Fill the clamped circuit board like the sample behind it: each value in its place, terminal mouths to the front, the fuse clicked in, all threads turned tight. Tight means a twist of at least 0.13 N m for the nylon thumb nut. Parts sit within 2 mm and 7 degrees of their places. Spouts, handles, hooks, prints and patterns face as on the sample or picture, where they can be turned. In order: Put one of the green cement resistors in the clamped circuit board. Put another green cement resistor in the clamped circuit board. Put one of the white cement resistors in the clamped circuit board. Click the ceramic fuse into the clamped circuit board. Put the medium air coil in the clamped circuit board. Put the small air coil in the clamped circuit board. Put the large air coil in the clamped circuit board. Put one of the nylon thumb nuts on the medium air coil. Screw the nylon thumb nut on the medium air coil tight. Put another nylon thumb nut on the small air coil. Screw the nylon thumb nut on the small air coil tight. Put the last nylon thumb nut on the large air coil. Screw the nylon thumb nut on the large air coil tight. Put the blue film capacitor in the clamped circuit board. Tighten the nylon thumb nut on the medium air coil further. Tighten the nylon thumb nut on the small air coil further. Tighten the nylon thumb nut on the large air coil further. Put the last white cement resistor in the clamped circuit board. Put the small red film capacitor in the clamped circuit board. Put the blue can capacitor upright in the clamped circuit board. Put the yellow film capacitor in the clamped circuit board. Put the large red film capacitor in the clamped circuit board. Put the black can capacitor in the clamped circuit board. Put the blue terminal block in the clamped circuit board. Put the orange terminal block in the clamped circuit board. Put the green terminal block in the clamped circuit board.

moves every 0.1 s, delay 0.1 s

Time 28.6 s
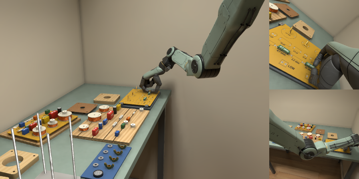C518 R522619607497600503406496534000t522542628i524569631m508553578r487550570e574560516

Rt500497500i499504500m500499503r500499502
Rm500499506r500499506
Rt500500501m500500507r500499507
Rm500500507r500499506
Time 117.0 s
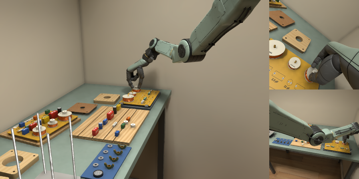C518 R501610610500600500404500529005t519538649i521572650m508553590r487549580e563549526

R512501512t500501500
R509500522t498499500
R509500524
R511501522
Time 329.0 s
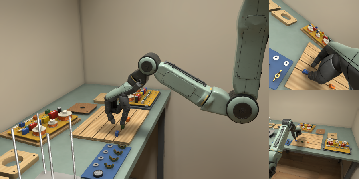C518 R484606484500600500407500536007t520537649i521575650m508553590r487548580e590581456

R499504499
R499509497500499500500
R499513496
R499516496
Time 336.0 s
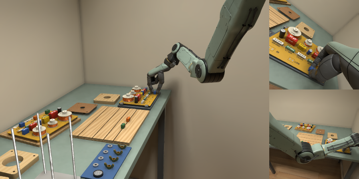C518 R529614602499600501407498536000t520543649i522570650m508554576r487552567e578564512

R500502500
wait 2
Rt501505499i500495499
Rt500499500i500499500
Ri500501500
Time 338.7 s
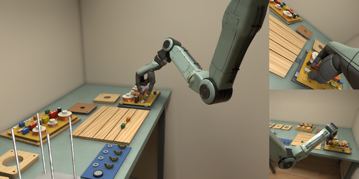C518 R511603560499600501407498536005t520539649i522574650m508553589r487548579e577577481

R479500451
R479500451
R479500451
R480501452
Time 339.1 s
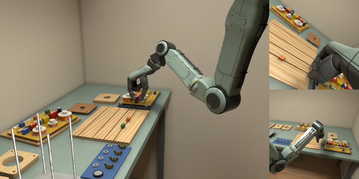C518 R503603540499600501407499536005t520539649i522574650m508553589r487548579e579580471

R481502454499500500500
R482503459
R487506471499499500500
R493509483
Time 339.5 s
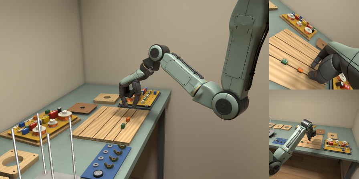C518 R495604521500600501407499536005t520539649i522574650m508553589r487548579e583581462

R497507493
hold
hold
hold
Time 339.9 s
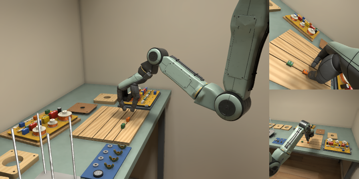C518 R494606518500600500407500536005t520539649i522574650m508553589r487548579e584581460

R500504499i499501500
R499509498500499499500t500499500
R499513497
R499515497
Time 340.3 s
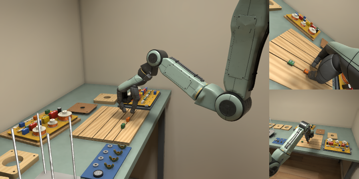C518 R493610517500600500406500535006t520538649i521575650m508553589r487548579e585581459

R499516498
R500514499
R501510500
R501507500
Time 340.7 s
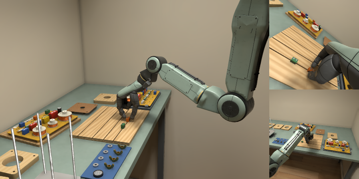C518 R493615517501600500406500535007t520538649i521575650m508553589r487548579e586581458

R500503500
hold
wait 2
Rt500505500i501495500
Rt500507500i501494500
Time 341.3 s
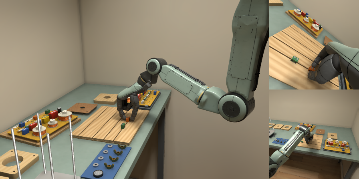C518 R493616517500600500406500535007t520538649i521575650m508553589r487548579e587581458

Ri501494500
Rt500502499
Rt500505498i500494498
Rt500509497i501491497m500500496r500500497
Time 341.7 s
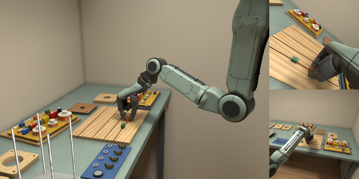C518 R493616517500600500406500535001t520542650i522571651m508553589r487548579e587581458

Rt501512496i502489496r500500496
Rm500500496
Rm500500496r500500497
Rm500500496r500500497
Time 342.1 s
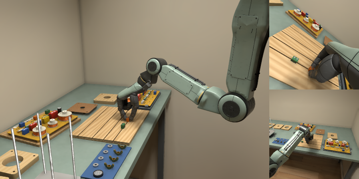C518 R493616517500600500406500535000t519543648i522570650m508553585r487548576e587581458

Rm500500496r500500497
Rm500500496r500501497
Rr500501497
Rm500500497r500501497
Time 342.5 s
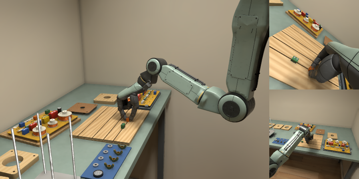C518 R493616517500600500406500535000t519543648i522570650m508553580r487549572e587581458

Rm500501497r500501497
R500496500
R500489500500500501500
R501478502m500500499r500502499
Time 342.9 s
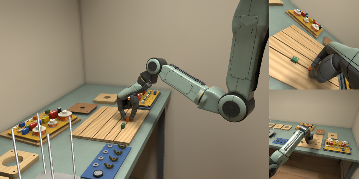C518 R493615517500600500406500535000t519543648i522570650m508554576r487550568e587581458

R502468504
R506468513500501500500
R513477529
R518488541
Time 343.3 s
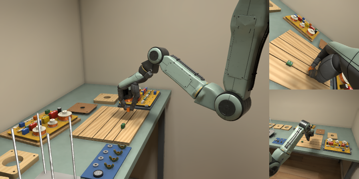C518 R495604519499600501406499535000t519543648i522570650m508554576r487552567e584581460

R520495545500500500500
R521499546
R521500545500501500500
R521500545
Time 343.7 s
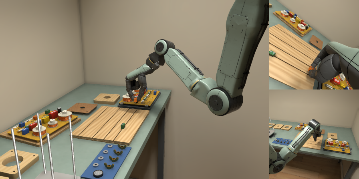C518 R504601541498600500407498536000t519543648i522570650m508554576r487552567e579579472

R521500546501501500500
R521500546t502511497i501489496
R521500546501501500500
R521500545
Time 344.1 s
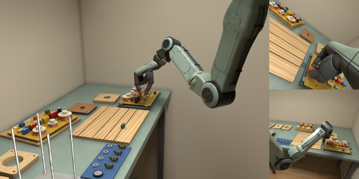C518 R514601562498600500407498537000t519543648i521570650m508554576r487552567e577576484

R521501545501501501500
R518508539
R514520529
R508526517501501500500
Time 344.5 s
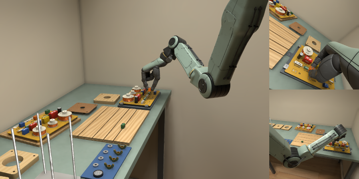C518 R522604580497600500407497537000t520543649i521570650m508554576r487552567e578573495

R503523506
R500515500
hold
hold
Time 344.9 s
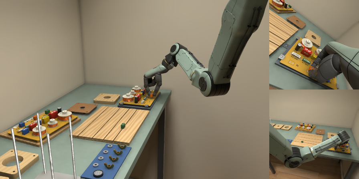C518 R524612583497600501408497538000t520543649i521570650m508554576r487552567e578573495

hold
hold
R500501499
R500502500500500499500
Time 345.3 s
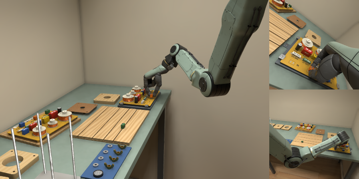C518 R524612583497600501408496538000t520543649i521570650m508554576r487552567e578573494

R500504500
R500504500
R500503500
R500501500
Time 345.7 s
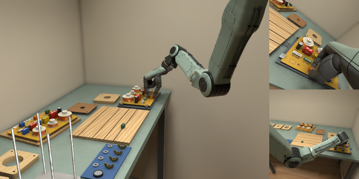C518 R524614583497600501408497538000t520543649i521570650m508554576r487552567e578573494

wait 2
R500501500
R500502500
R500502499
hold
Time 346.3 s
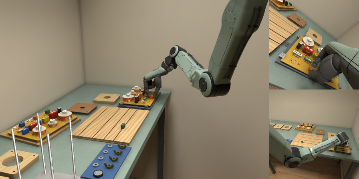C518 R524614583497600501408497538000t520543649i521570650m508554576r487552567e578573494

R500500500
hold
Rt502508498i501492498
Rt501503499i501497499
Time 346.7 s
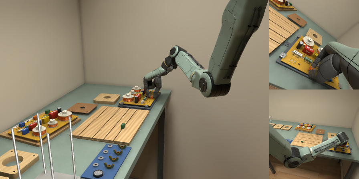C518 R524614583497600501408497538000t520543649i521570650m508554576r487552567e578573494

Rt500499500i500501500
hold
Rt500499500i500501500
Rt500499500i500501500
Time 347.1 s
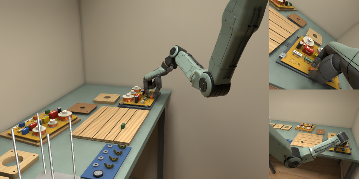C518 R524614583497600501408497538002t519541649i522572650m508554576r487552567e578573494

Rt500498500i499502500
hold
Rm500500502r500499502
Rm500499506r500497507
Rm500497507r500497508
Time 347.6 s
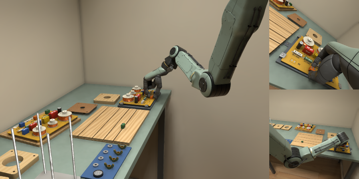C518 R524614583497600501408497538005t519539649i521573650m508554577r487551569e578573494

Rm500499508r500498508
Rr500499505
Rm499501505r500500504
hold
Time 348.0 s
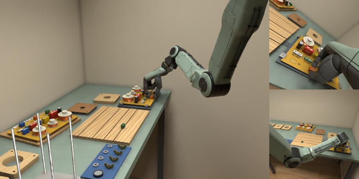C518 R524614583497600501408497538004t519539649i521574650m508552585r487548577e578573494

R500498500m500500503
R500492500
R499484498
R495476489
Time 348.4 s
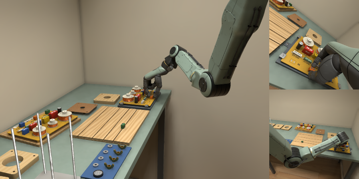C518 R524612583497600501408497538004t519539649i521574650m508552589r487549580e578573495

R491473478
R485482465500499499500
R480493456
R479500452
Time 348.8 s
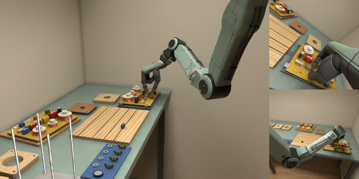C518 R519603571498600502407498538004t519539649i521574650m508552589r487549580e577576486

R479501451
R479500451499499500500
R479500452
R479501452
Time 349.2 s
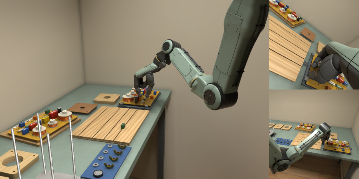C518 R510603552499600502407498537004t519539649i521574650m508552589r487549580e579579475

R479501452
R479500452499499500500
R480500452
R480500452
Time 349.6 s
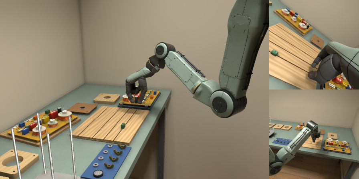C518 R500603528499600501407499537004t519539649i521574650m508552589r487549580e584581461

R480500453
R481501456499499500500
R483503461
R488507472
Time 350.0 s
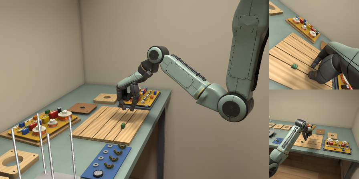C518 R492603510500600501407499536004t519539649i521574650m508552589r487549580e587581458

R493509484
R497506493499500500500
hold
hold
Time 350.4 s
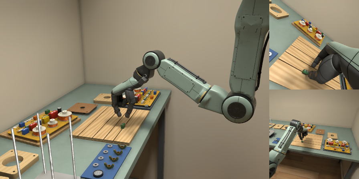C518 R489606501500600500407500536004t519539649i521574650m508552589r487549580e589581456

R499505499t500499500i500501500
R499510497500501500500t500498500
R499513496
R499515497t500499500
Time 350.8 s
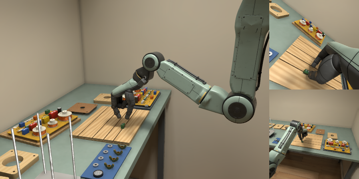C518 R488608501500600500407500537005t519538649i521574650m508552589r487549580e589581456

R499515498
R500514499
R500510500
R500507500
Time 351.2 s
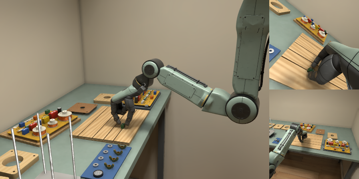C518 R488615500500600500407500537006t519538649i521574650m508552589r487549580e591581455

hold
hold
hold
Rt500504500i500495500
Rt500505500i501494500
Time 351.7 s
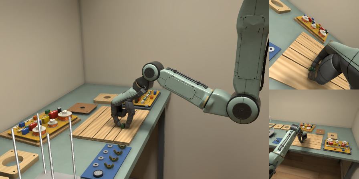C518 R488617500500600500407500537006t519538649i521574650m508552589r487549580e592581454

Rt500505500i501493500
Rt500502500
Rt501503499i501495498
Rt501508498i501492497m500500497r500500497
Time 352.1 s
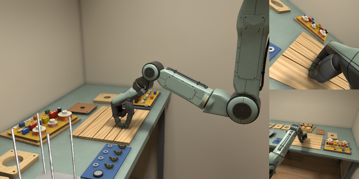C518 R488617500500600500407500537001t519541649i521570651m508552589r487549580e592581454

Rt501511496i501490496m500500496r500500496
hold
Rt501511497i502489497m500500496r500500497
Rm500500496r500500497
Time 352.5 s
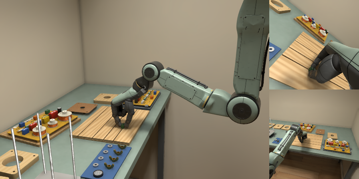C518 R488617500500600500407500537000t519542648i522569650m508552585r487549576e592581454

Rm500500496r500500497
Rm500500496r500501497
Rm500500496r500501497
hold
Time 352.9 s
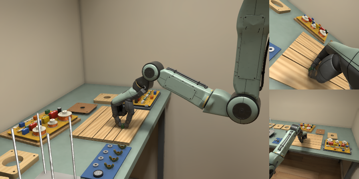C518 R488617500500600500407500537000t519542649i522569651m508552580r487549572e592581454

Rm500501497r500501497
R500496500
R500489500
R501478502m500501499r499501498
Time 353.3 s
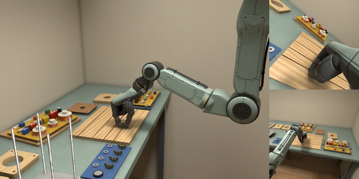C518 R488616500500600500407500537000t519542649i522569651m508553577r487550569e592581454

R502468504
R506468514
R513477529
R518487540
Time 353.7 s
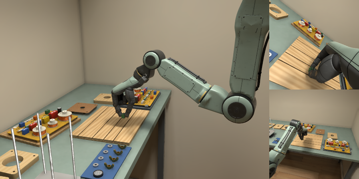C518 R489604502499600500407499537001t519542649i522569651m508554576r486551567e588581456

R520495545500500500500
R521500546
R521500546
R521500546
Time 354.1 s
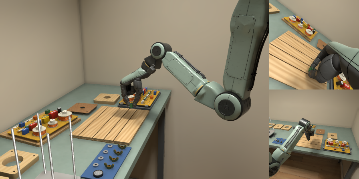C518 R498601522499600500407499537001t519542649i522569651m508554576r486551567e584581461

R520500546
R520500546
R521500545
R521501545500501500500
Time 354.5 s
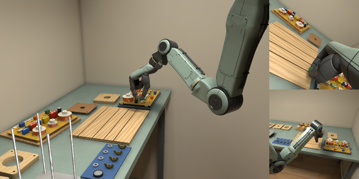C518 R507601542499600500407499536001t519542649i522569651m508554576r486551567e580580470

R520501545
R517508539501500500500
R513520529
R508525517
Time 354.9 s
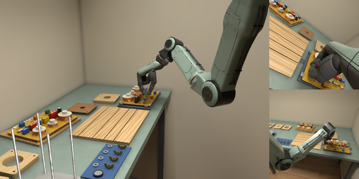C518 R517604563498600500407499537001t519542649i522569651m508554576r486551567e578577483

R503522506
R501515500
R500507499
hold
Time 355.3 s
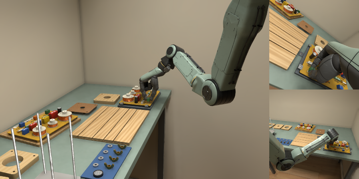C518 R518612566499600500407499537001t519542649i522569651m508554576r486551567e579577482

hold
R500500499500501501500
R500501499
R500503499500501500500
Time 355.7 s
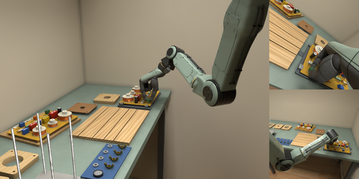C518 R518613566498600500407498538001t519542649i522569651m508554576r486551567e579577481

R500505500t502510497
hold
hold
hold
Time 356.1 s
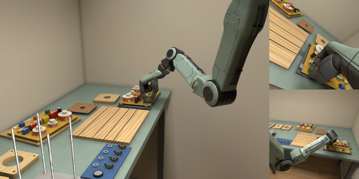C518 R518614566498600500408498538001t520542649i522569651m508554576r486551567e579578481

R500501500
R500503500
hold
hold
Rt502508498i501492497
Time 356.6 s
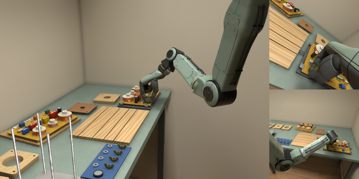C518 R518614566498600500408498538001t520542649i522569651m508554576r486551567e579578481

Rt500503499i500497499
Rt500499500i500501500
hold
Rt500499500i500501500
